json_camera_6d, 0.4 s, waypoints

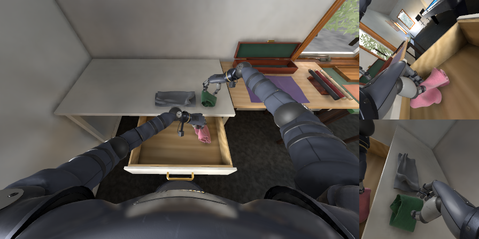R 193 -178 761, -10 51 85, -89 -43 16, 43, tips 15 18 125, 21 76 125, 4 76 125, -12 76 122, -27 78 109. L 134 50 760, 28 41 87, -96 15 24, 4, tips 17 -32 125, 20 -52 126, 3 -51 127, -13 -47 121, -28 -49 109. Base. Head 0 57. Camera 1438, 0 -54 -84
{"right": {"position": [0.193, -0.178, 0.761], "rotation": [-0.449, 0.743, -0.496, -0.888, -0.432, 0.158], "gripper": 0.043, "thumb": [0.015, 0.018, 0.125], "index": [0.021, 0.076, 0.125], "middle": [0.004, 0.076, 0.125], "ring": [-0.012, 0.076, 0.122], "little": [-0.027, 0.078, 0.109]}, "left": {"position": [0.134, 0.050, 0.760], "rotation": [0.029, 0.899, -0.436, -0.959, 0.148, 0.241], "gripper": 0.004, "thumb": [0.017, -0.032, 0.125], "index": [0.020, -0.052, 0.126], "middle": [0.003, -0.051, 0.127], "ring": [-0.013, -0.047, 0.121], "little": [-0.028, -0.049, 0.109]}, "base": [0.000, 0.000, 0.000], "head": [-0.001, 0.994]}

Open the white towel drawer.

{"right": {"position": [0.192, -0.178, 0.761], "rotation": [-0.450, 0.743, -0.495, -0.888, -0.432, 0.160], "gripper": 0.043, "thumb": [0.015, 0.018, 0.125], "index": [0.022, 0.075, 0.125], "middle": [0.004, 0.076, 0.125], "ring": [-0.012, 0.076, 0.122], "little": [-0.027, 0.078, 0.109]}, "left": {"position": [0.010, 0.087, 0.817], "rotation": [0.050, 0.897, -0.440, -0.908, 0.224, 0.353], "gripper": 0.000, "thumb": [0.017, -0.053, 0.118], "index": [0.019, -0.038, 0.121], "middle": [0.004, -0.044, 0.123], "ring": [-0.013, -0.048, 0.121], "little": [-0.028, -0.049, 0.109]}, "base": [0.000, 0.000, 0.000], "head": [0.000, 0.994]}
